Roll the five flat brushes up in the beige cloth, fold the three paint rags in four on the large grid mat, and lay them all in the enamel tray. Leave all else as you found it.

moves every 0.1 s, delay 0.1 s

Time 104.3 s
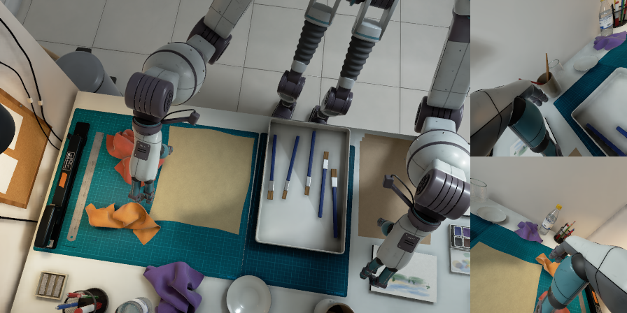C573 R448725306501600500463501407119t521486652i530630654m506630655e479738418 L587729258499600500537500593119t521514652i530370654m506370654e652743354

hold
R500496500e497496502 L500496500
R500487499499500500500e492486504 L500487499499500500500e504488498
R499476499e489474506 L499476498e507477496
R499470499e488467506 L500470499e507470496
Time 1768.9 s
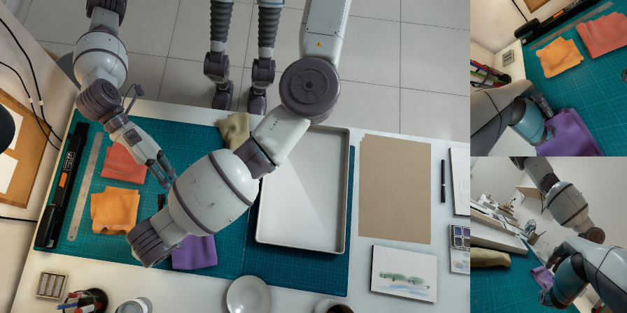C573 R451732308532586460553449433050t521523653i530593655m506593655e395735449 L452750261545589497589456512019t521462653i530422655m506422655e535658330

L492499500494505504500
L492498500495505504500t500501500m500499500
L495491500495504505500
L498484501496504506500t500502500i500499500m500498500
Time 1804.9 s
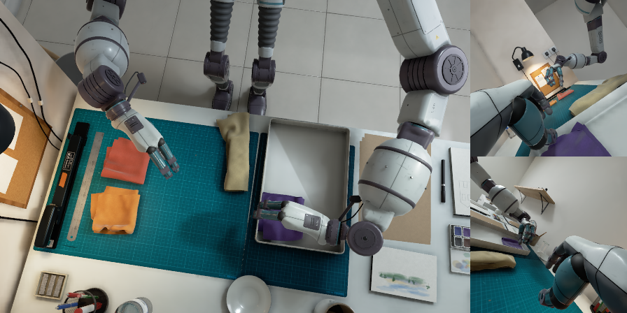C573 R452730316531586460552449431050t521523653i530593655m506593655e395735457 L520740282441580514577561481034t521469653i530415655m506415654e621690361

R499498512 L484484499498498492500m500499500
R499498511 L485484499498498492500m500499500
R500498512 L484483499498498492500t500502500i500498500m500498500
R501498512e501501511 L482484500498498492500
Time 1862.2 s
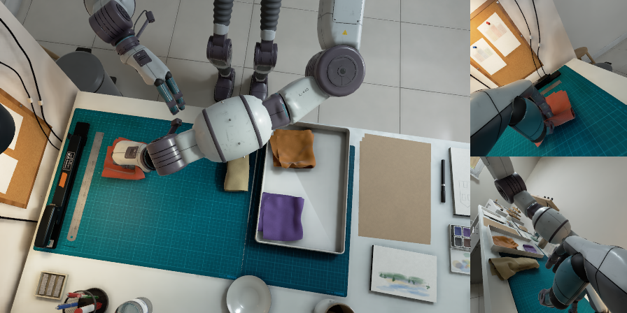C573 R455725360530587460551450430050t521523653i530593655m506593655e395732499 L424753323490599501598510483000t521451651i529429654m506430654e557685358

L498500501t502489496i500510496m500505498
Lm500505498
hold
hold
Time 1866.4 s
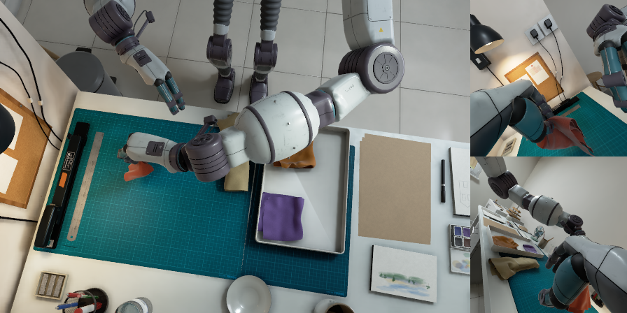C573 R455725360530587460551450430050t521523653i530593655m506593655e395732499 L437717317461592506590540485000t521451651i530430654m506431654e580685360

L516488496501500502500
L516487497501500503500
L521493497
L525497497500500502500
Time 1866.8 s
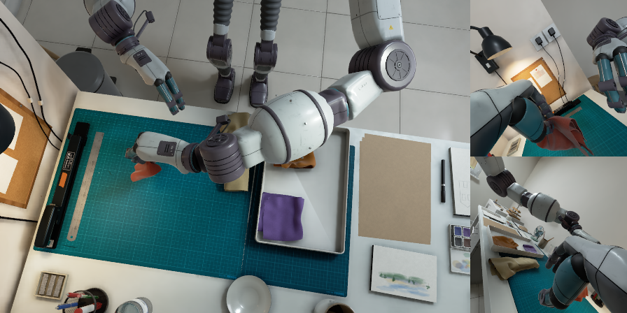C573 R455725360530587460551450430050t521523653i530593655m506593655e395732499 L443712316458590507589543485000t521451651i530430654m506431654e586684361

L528498497e522501507
L529500497e522500507
L528500497501500501500e521500507
L528500497e520501508
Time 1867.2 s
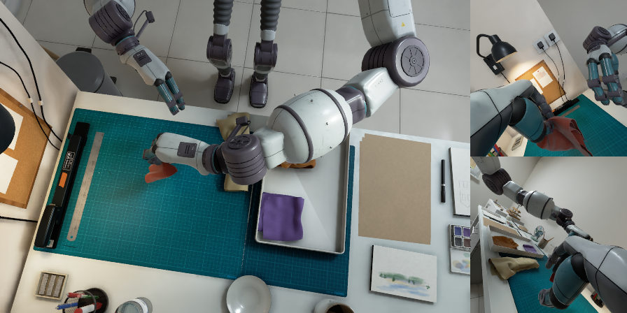C573 R455725359530587460551450430050t521523653i530593655m506593655e395732499 L455711314456589507588545485000t521451651i530430654m506431654e595685364

L528499496500501501500e520501508
L528499497500501501500e519500508
L528501498
L528499497501500501500
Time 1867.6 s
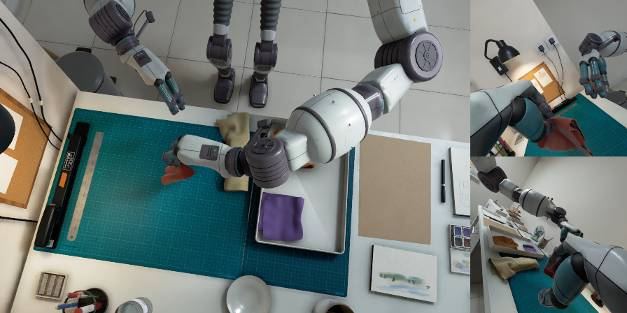C573 R455725360530587460551450430050t521523653i530593655m506593655e395732499 L466711313454589507587546485000t521451651i530430654m506431654e604685367

L528500497
L528500497500500501500
L528499497500500501500e519498509
L529500497e519497509
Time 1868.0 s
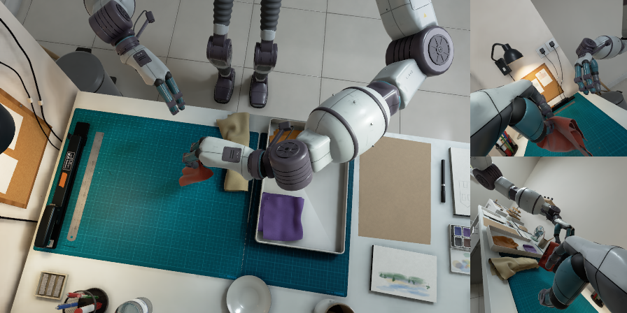C573 R455725359530587460551450430050t521523653i530593655m506593655e395732499 L478710312453588507587548485000t521451651i530430654m506431654e612686371

L528498497501500501500e517498509
L528500497e516499510
L528501498501500501500e516499510
L526500497500500501500e515498509
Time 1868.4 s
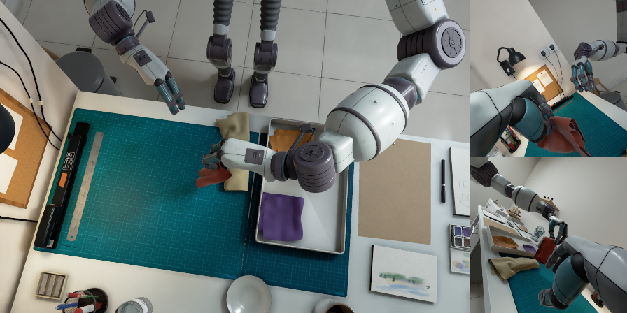C573 R455725360530587460551450430050t521523653i530593655m506593655e395732499 L488710311452587508586549486000t521451651i530430654m506431654e619685375

L516499498
hold
hold
hold
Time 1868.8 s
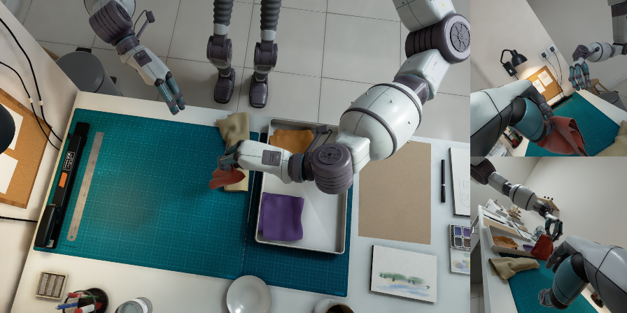C573 R455725360530587460551450430050t521523653i530593655m506593655e395732499 L497710310450587508585550486000t521451651i530430654m506431654e623685378

L500500500
hold
L501500500
L506500500
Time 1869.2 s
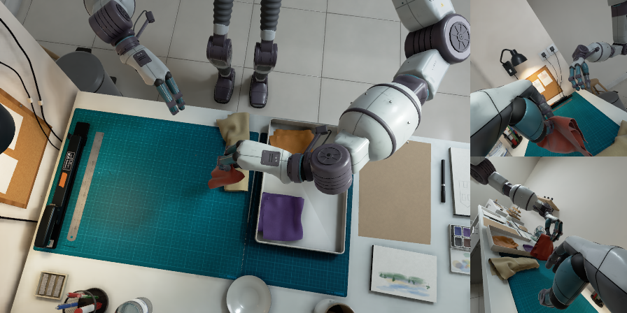C573 R455725359530587460551450430050t521523653i530593655m506593655e395732499 L496710310451587508585550486000t521451651i530430654m506431654e623685378

L514501500
L519501499500500501500
L520501499
L520501499501500501500
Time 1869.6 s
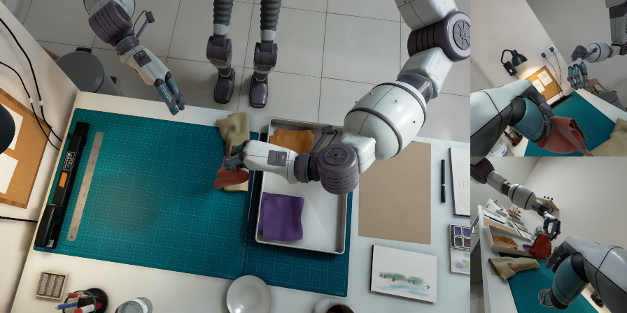C573 R454725359530587460551450430050t521523653i530593655m506593655e395732499 L500710310451587508586550486000t521451651i530430654m506431654e626685380

L519501499
L519501499500500501500e510497506
L519501499e511496506
L520502499
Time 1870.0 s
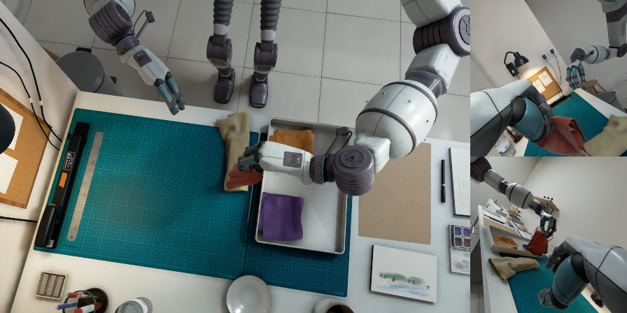C573 R455725359530587460551450430050t521523653i530593655m506593655e395732499 L509710310449586508585552486000t521451651i530430654m506431654e630685383

L520502499501501501500
L520501499
L518501499
L515504499500500501500
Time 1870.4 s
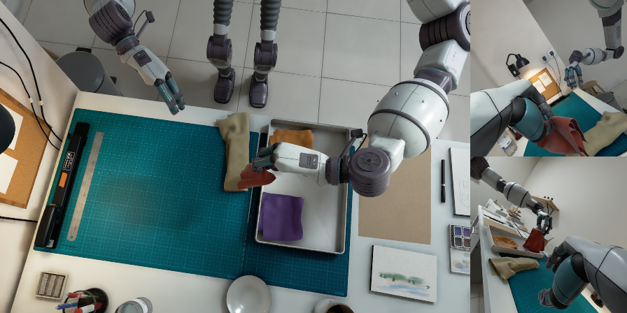C573 R455725360530587460551450430050t521523653i530593655m506593655e395732499 L516711309448585509584553486000t521451651i530430654m506431654e634684386

L510509500
L508513500500500501500
L507512498
L507513498501500501500e501502503
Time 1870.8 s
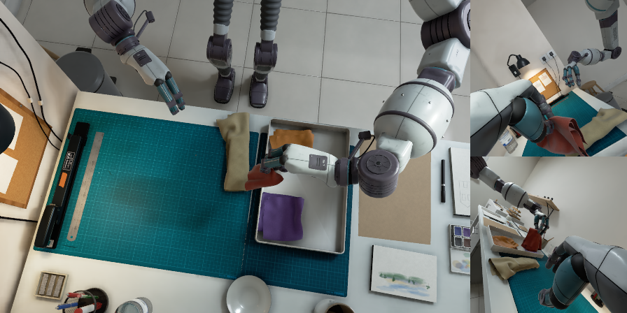C573 R455725360530587460551450430050t521523653i530593655m506593655e395732499 L522714309447584509583554486000t521451651i530430654m506431654e635685388

L506512499
L507512499500500501500
L508512499500500501500
L510510499
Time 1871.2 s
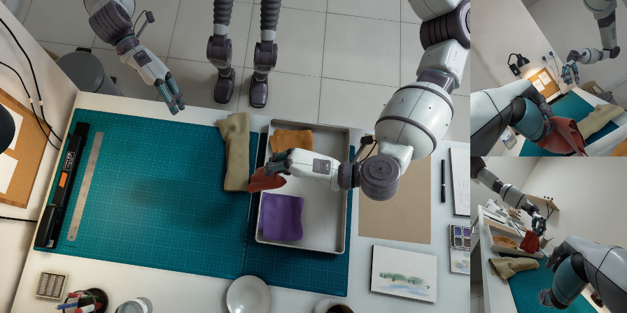C573 R455725359530587460551450430050t521523653i530593655m506593655e395732499 L525719308446583509582555486000t521451651i530430654m506431654e635687389

L512507498
L513506498
L514505498
L514505498
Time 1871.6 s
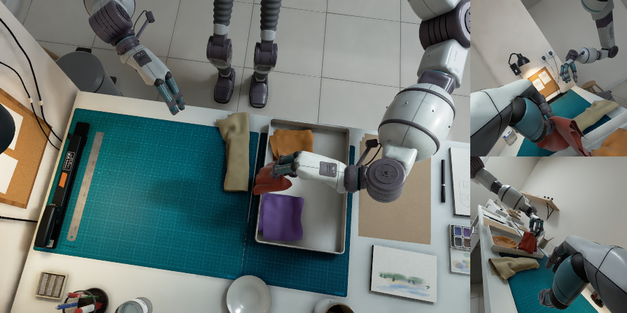C573 R455725359530587460551450430050t521523653i530593655m506593655e395732499 L530723308445583509582556486000t521451651i530430654m506431654e636688391

L514505498
L514506498
L514506498e504497502
L513506498500500499500e504496501
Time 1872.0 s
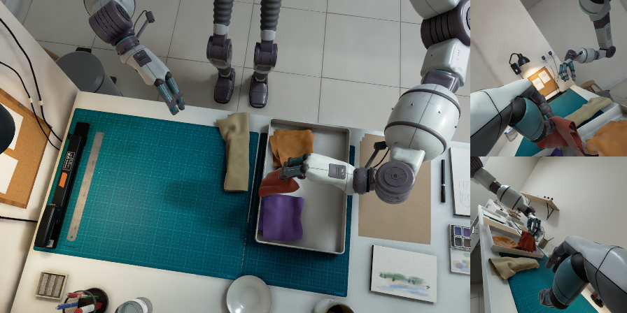C573 R455725359530587460551450430050t521523653i530593655m506593655e395732499 L535725307445583509582556486000t521451651i530430654m506431654e637688392

L513506498500500498500e504496501
L514507498500500498500e503497502
L514507498499500498500
L514507498499500497500
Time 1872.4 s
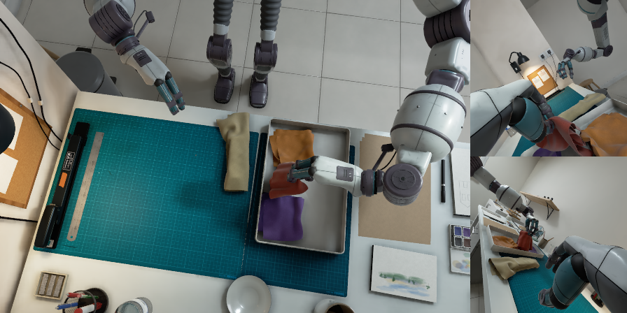C573 R455725360530587460551450430050t521523653i530593655m506593655e395732499 L540727306446584509583554486000t521451651i530430654m506431654e639687393

L514508498500500497500
L514507498500500497500
L513507498
L508504499500500498500
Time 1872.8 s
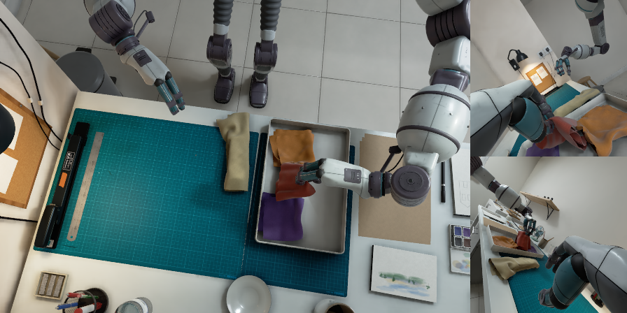C573 R455725360530587460551450430050t521523653i530593655m506593655e395732499 L547731305449586508585551486000t521451651i530430654m506431654e640686394

hold
L500500500
hold
hold
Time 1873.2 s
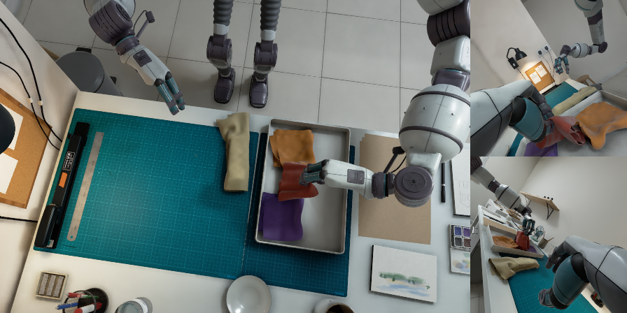C573 R455725360530587460551450430050t521523653i530593655m506593655e395732499 L549732305451587508586550486000t521451651i530430654m506431654e640685394

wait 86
L496495500500500501500
L492490500500500502500
L489487499
L489487499500500502500
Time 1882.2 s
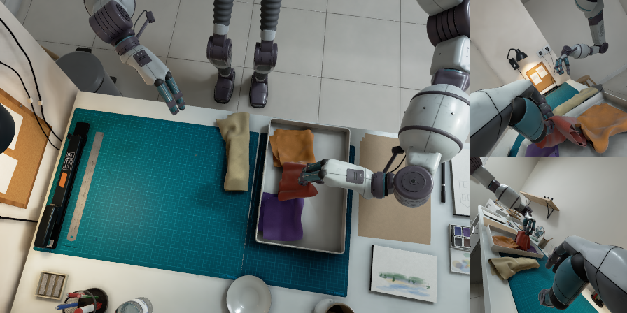C573 R455725359530587460551450430050t521523653i530593655m506593655e395732499 L548731305450586508585550486000t521451651i530430654m506431654e640686394

L489486499e499497496
L489487499500500502500e499497496
L488489497500500502500e496498494
L486493496
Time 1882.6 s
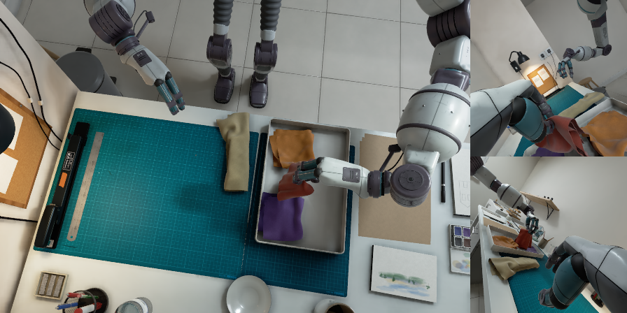C573 R455725359530587460551450430050t521523653i530593655m506593655e395732499 L543724304448585508584553486000t521451651i530430654m506431654e640685392

L485494495500500502500
L485494494500500502500
L485493494500500502500
L485493494
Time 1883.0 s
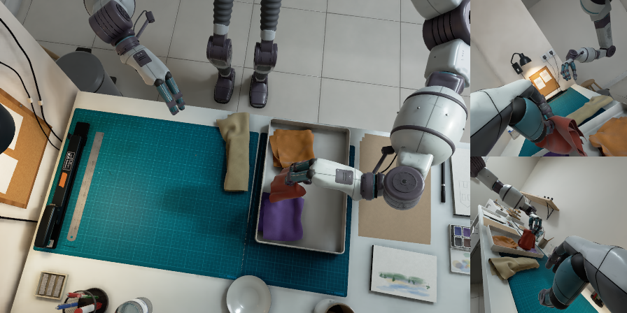C573 R455725359530587460551450430050t521523653i530593655m506593655e395732499 L537721302446584509582555486000t521451651i530430654m506431654e636685389

L487497494500500501500
L488500495
L489501496501500501500
L490501496
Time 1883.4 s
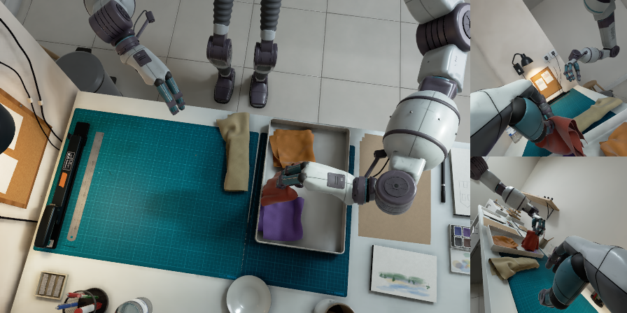C573 R455725360530587460551450430050t521523653i530593655m506593655e395732499 L532720300445583509582556486000t521451651i530430654m506431654e632687386

L490501496500500501500
L490501496
L495503497
L502507498e500500499
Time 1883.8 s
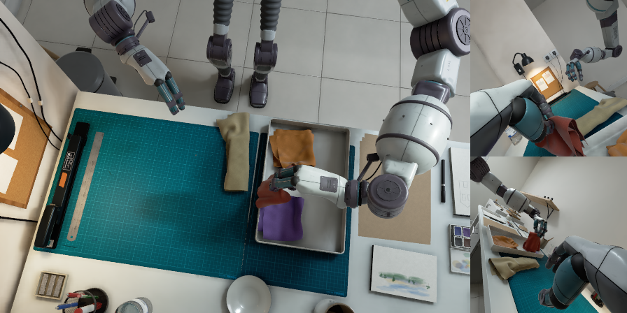C573 R455725360530587460551450430050t521523653i530593655m506593655e395732499 L527720298444582509581557486000t521451651i530430654m506431654e629688384

L505509499e502500501
L506509499
L506508499
L506509499
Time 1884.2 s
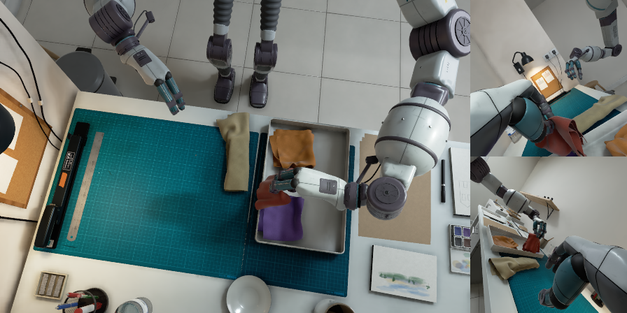C573 R455725360530587460551450430050t521523653i530593655m506593655e395732499 L528723298444582509581557486000t521451651i530430654m506431654e629688384

L508508500
L512507500500500499500
L515507500
L515507500500500499500
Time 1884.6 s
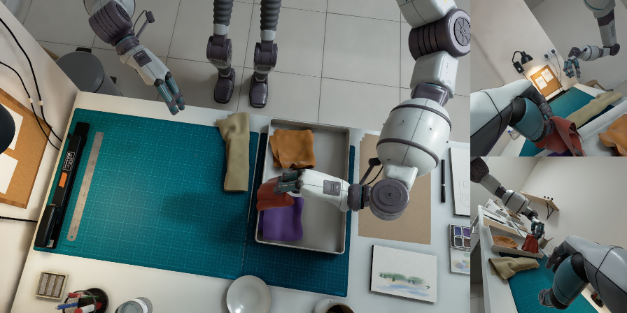C573 R455725359530587460551450430050t521523653i530593655m506593655e395732499 L532727298444582509581557486000t521451651i530430654m506431654e629689385

L514508501500500498500
L514507500
L514506500
L513506500500500499500e505496502
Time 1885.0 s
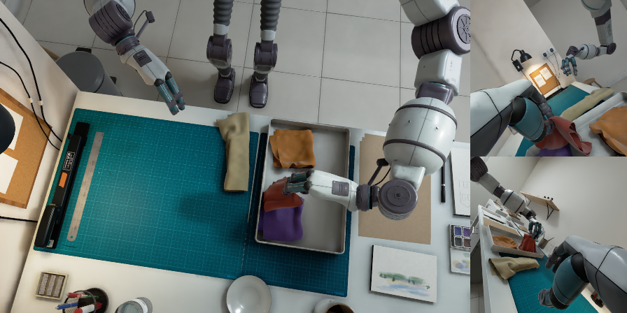C573 R455725359530587460551450430050t521523653i530593655m506593655e395732499 L538730298446583509582555486000t521451651i530430654m506431654e631689387

L508504500
hold
hold
hold
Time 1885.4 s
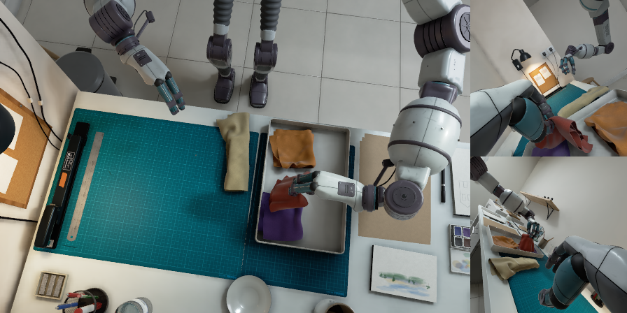C573 R455725359530587460551450430050t521523653i530593655m506593655e395732499 L541731298446584509583555486000t521451651i530430654m506431654e632688387

hold
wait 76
L504502499500500499500
L507505498499500498500
L509506497499500497500
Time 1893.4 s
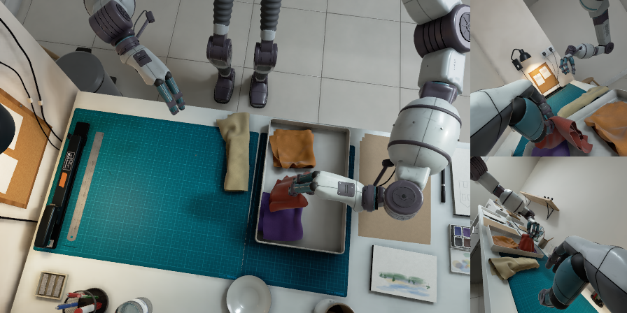C573 R455725360530587460551450430050t521523653i530593655m506593655e395732499 L542732297447584509583554486000t521451651i530430654m506431654e632688387

L508506498500500497500
L508506498500500497500
L508507498499500496500
L509507497499500496500
